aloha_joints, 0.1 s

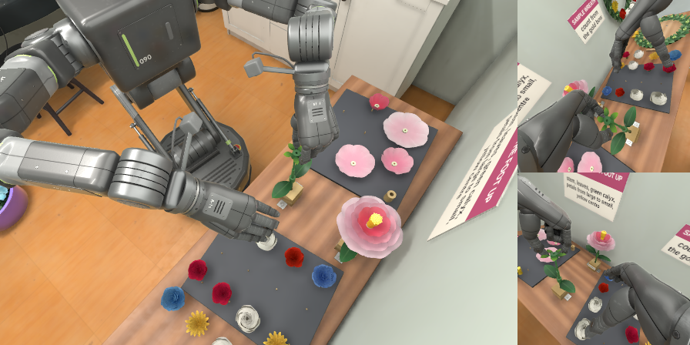R joints -61 145 75 76 116 -51 19, 624 -102 224, -14 31 -94, 91 41 0, 96, tips 15 -12 123, 21 106 124, 4 106 125, -13 107 122, -28 104 102. L joints 94 22 -58 79 68 -87 27, 607 55 226, -9 -6 -99, -90 43 5, 9, tips 15 -30 124, 16 -63 125, 7 -45 62, -10 -43 56, -22 -42 51. Torso joints 198. Base. Camera 806 -193 747, -38 26 -89, 64 77 -5
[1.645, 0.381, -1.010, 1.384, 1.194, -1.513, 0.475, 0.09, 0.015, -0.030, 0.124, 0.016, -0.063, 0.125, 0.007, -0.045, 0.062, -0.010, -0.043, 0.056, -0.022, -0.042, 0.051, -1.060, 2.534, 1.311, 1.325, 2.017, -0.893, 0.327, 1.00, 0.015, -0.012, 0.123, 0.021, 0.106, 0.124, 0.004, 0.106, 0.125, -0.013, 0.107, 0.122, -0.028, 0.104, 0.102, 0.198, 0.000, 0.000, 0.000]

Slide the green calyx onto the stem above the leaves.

[1.654, 0.374, -1.021, 1.379, 1.186, -1.524, 0.472, 0.00, 0.016, -0.038, 0.122, 0.016, -0.057, 0.124, 0.007, -0.045, 0.062, -0.011, -0.042, 0.056, -0.021, -0.041, 0.052, -1.060, 2.534, 1.311, 1.326, 2.017, -0.893, 0.327, 1.00, 0.015, -0.012, 0.123, 0.021, 0.106, 0.124, 0.004, 0.106, 0.125, -0.013, 0.107, 0.122, -0.028, 0.104, 0.102, 0.198, 0.000, 0.000, 0.000]
